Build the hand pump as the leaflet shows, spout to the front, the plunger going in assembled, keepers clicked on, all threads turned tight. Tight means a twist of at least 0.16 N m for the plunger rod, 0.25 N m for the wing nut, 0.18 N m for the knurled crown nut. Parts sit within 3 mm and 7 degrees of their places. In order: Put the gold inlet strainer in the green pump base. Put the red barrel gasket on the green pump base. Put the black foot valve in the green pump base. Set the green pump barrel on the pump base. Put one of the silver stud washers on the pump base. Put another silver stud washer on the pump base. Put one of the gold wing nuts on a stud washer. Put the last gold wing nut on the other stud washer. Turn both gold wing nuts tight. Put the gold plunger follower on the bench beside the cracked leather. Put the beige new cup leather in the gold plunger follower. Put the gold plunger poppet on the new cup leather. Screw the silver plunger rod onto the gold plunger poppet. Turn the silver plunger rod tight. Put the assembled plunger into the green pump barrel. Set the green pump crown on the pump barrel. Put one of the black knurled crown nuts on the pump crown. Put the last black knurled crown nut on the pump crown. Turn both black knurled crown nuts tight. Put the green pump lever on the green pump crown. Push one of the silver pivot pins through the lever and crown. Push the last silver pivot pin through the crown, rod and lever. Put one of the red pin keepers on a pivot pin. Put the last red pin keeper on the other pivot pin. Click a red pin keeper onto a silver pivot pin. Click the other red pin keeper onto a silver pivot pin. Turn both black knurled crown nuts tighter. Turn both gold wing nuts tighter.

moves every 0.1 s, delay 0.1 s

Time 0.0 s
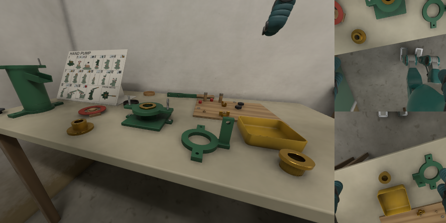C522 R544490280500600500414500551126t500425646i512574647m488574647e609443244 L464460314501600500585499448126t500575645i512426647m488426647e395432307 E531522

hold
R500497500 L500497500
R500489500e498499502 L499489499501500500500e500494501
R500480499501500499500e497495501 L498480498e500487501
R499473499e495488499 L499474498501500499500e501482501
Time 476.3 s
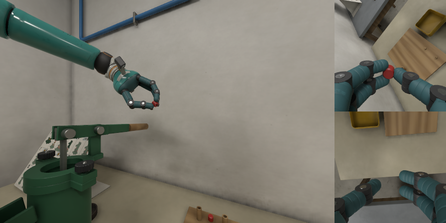C500 R584500269499600500544500590024t500479646i512520647m488520647e621462208 L487493337576557469436565460004t500512644i512489646m488492646e397447298 E525500

L444500493469486494500e468513479
L443504493468488495500
L443506493466489495500
L444511493465492495500
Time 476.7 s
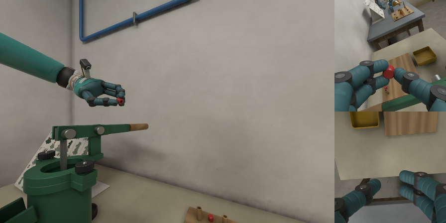C500 R584500269499600500544500590024t500479646i512520647m488520647e621462208 L459493334589530465456535417004t500512644i512489646m488492646e380454287 E525500

L446518493466494495500
L452530493467496496500
L462539492470497496500
L488536487477499497500
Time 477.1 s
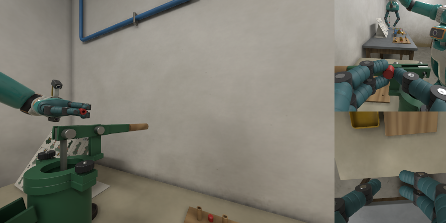C500 R584500269499600500544500590024t500479646i512520647m488520647e621462208 L438505330593505463463492407004t500512644i512489646m488492646e379461288 E525500

L513526482485500498500e501512505
L524513483493500500500e497506499
L521504488e496502497
L512500494
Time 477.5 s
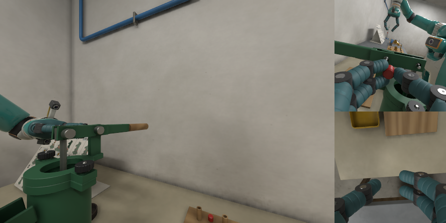C500 R584500269499600500544500590024t500479646i512520647m488520647e621462208 L444512324593498463463480409004t500512644i512489646m488492646e379465289 E525500

L504502498
hold
hold
L502499503
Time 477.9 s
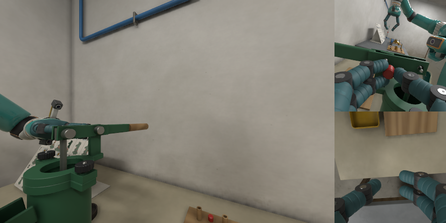C500 R584500269499600500544500590024t500479646i512520647m488520647e621462208 L446512323593499463464480409004t500512644i512489646m488492646e378464288 E525500

L503499506500500501500
L502500505
L501500502
L500500500501499500500
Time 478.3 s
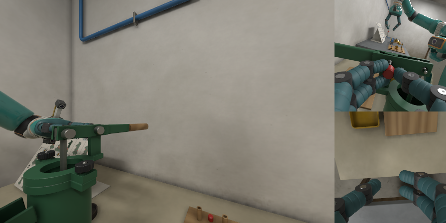C500 R584500269499600500544500590024t500479646i512520647m488520647e621462208 L447512325593499463464480409004t500512644i512489646m488492646e379464289 E525500

hold
L500500500500500500500
hold
L502499500
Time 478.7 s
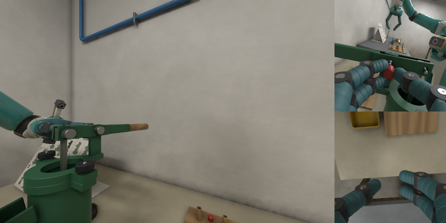C500 R584500269499600500544500590024t500479646i512520647m488520647e621462208 L447512325593500464464480409004t500512644i512489646m488492646e379464289 E525500

L503497499
L503498498
L503499498
L503500499
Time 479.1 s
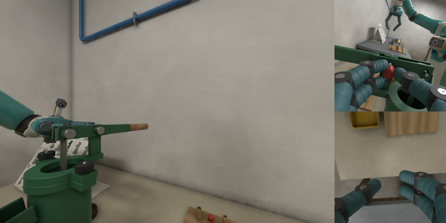C500 R584500269499600500544500590024t500479646i512520647m488520647e621462208 L448511324593500464464480409004t500512644i512489646m488492646e379464289 E525500

L503500500
L502500499
L502500499
L502500499
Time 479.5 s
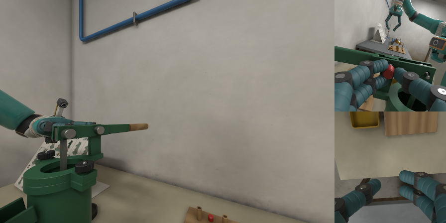C500 R584500269499600500544500590024t500479646i512520647m488520647e621462208 L449511324593500464464480409004t500512644i512489646m488492646e379464289 E525500

L502500499
L502500499
L503500499t500492497i500508497m500506498
L503500498
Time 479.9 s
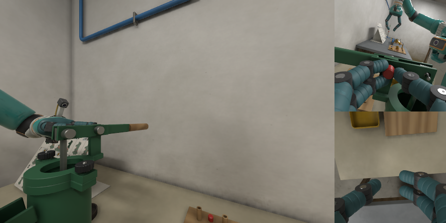C500 R584500269499600500544500590024t500479646i512520647m488520647e621462208 L450511324593500464464480409004t500512644i512489646m488492646e378464289 E525500

L503500498
L503500499
L503500499
hold
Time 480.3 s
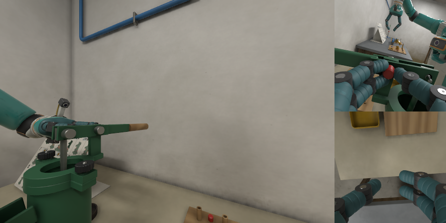C500 R584500269499600500544500590024t500479646i512520647m488520647e621462208 L451511323593500464464480409004t500512645i512490646m488492646e378464289 E525500

L500500500
hold
hold
hold
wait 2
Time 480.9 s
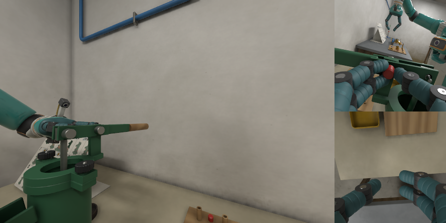C500 R584500269499600500544500590024t500479646i512520647m488520647e621462208 L451511323593500464464480409005t500512645i512489646m488492646e378464289 E525500

Lt500494498i500506498m500505498
Lt500498499i500502499m500502499
Lt500501500i500499500m500499500
Lt500502500i500498500m500498500
Lt500503500i500497500m500497500
Lt500504500i500496500m500496500
Lt500509500i500490500m500487500
Lt500507500
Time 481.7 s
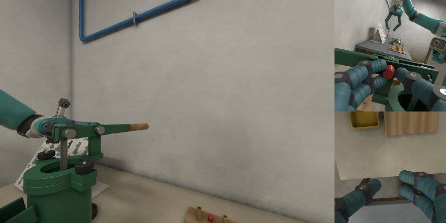C500 R584500269499600500544500590024t500479646i512520647m488520647e621462208 L451511323593500464464480409011t500516645i512486646m488489646e378464289 E525500

Li500494500m500491500
Lm500497500
Li500499501
Lt500501501
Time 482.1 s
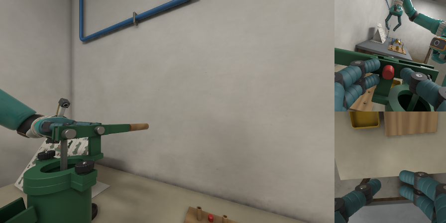C500 R584500269499600500544500590024t500479646i512520647m488520647e621462208 L451511323593500464464480409028t500523645i512478647m488478646e378464289 E525500

hold
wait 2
L490499504
L480495509502500500500
L480480512511500501500
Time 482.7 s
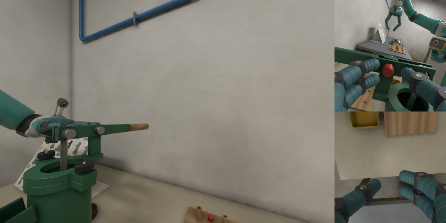C500 R584500269499600500544500590024t500479646i512520647m488520647e621462208 L448511324593500464464480409028t500523646i512478647m488478646e378464289 E525500

L488464512521501502500
L504459508528502503500
L520463504532504503500
L531472503534506503500
